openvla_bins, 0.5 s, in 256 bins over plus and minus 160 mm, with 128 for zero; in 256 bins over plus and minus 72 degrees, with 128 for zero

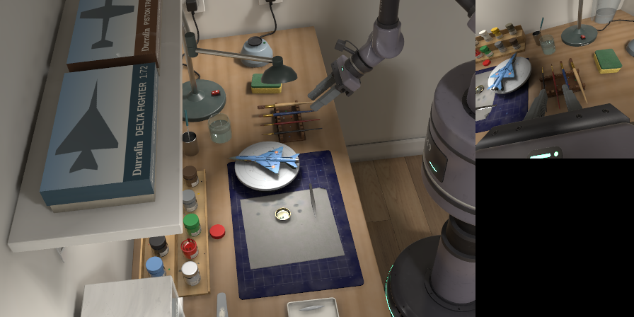R 221 -166 1750, -66 55 51, -6 -72 69, 38. Camera 1277, -10 -68 -72

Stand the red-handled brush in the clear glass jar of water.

127 136 136 128 126 130 69
